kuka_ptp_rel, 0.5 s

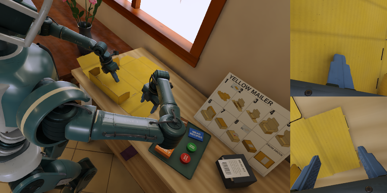R joints 82 48 -91 94 -91 80 -128, 485 -228 57, -2 10 -100, -13 -99 -9, 70. L joints 72 33 -90 91 -103 50 -126, 521 41 17, 24 -46 -86, -13 -89 44, 0. Torso joints 359. Base. Camera -77 -538 773, 60 36 -71, 66 -73 18

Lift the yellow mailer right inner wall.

R: PTP_REL {A1 -4.25, A2 -1.05, A3 -1.56, A4 -2.55, A5 -3.07, A6 -4.72, A7 -5.81}
L: PTP_REL {A1 -0.02, A2 -0.22, A3 0.00, A4 -0.35, A5 0.14, A6 0.05, A7 -0.17}
